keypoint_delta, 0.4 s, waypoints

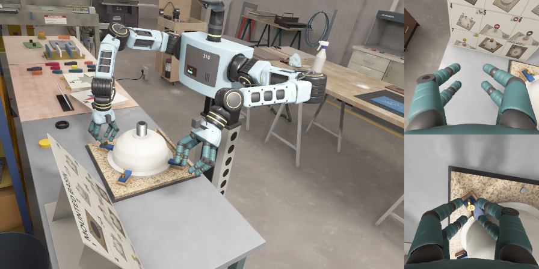R -318 641 994, -1 100 0, 74 1 67, 22, tips 18 -22 131, 19 16 131, -19 20 131, -19 -16 131. L 24 481 650, -42 79 -45, -73 0 69, 38, tips 18 27 131, 19 -27 131, -19 -27 131, -19 27 130. Base. Camera 712, 7 50 86, 99 -13 0

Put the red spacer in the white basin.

R502472563438491466490504550t500479500i500527500m500524500r500473500 L500500500504500497498500503t500500500i500500500m500500500r500500500 B500500500
